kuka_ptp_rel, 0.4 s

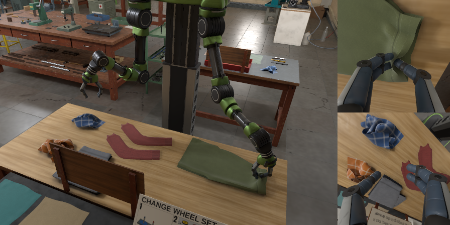R joints 22 -4 134 -17 -93 -160, 405 -384 1069, 0 0 -100, -66 75 0, 56, tips 0 -37 146, 12 36 146, -12 36 147. L joints 46 25 59 -25 -60 -129, 449 644 848, 0 -12 -99, 2 99 -12, 0, tips 0 7 143, 12 -8 145, -12 -9 145. Torso joints 737. Base. Camera 1544 541 1832, -79 -30 -53, -37 93 3

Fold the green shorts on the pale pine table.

R: GRIP(56.1)
L: PTP_REL {A1 -0.51, A2 -1.32, A3 4.33, A4 0.43, A5 -2.94, A6 -0.88}
